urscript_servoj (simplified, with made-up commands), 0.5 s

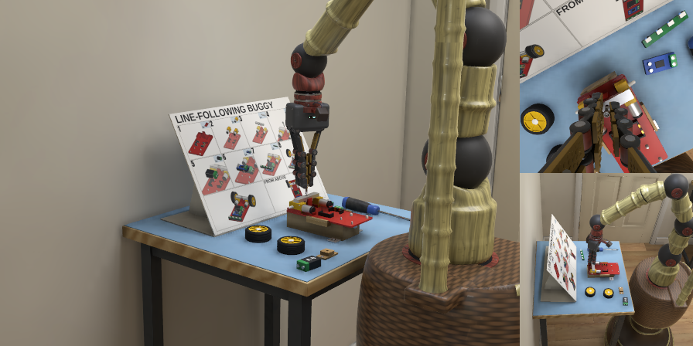R joints 11 -4 23 117 1 44 16, 440 -78 115, 0 1 -100, -47 -88 -1, 7. Torso joints 126. Camera -536 1262 534, 62 -75 -24, -77 -64 1
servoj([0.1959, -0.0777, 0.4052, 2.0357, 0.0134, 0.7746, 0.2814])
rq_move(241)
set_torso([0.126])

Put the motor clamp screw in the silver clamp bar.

servoj([0.1961, -0.0728, 0.4108, 2.0383, 0.0146, 0.7618, 0.2802])
rq_move(255)
